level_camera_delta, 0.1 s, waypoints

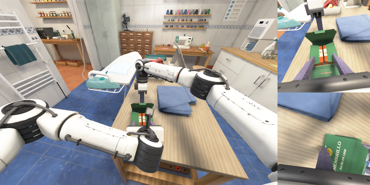R 21 434 426, 1 98 -20, 1 -20 -98, 0. L 20 414 284, -1 66 75, 100 0 1, 71. Base. Camera 1314, 0 60 80, 100 0 0

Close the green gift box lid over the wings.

R500481479499500500500 L500506499497500500501
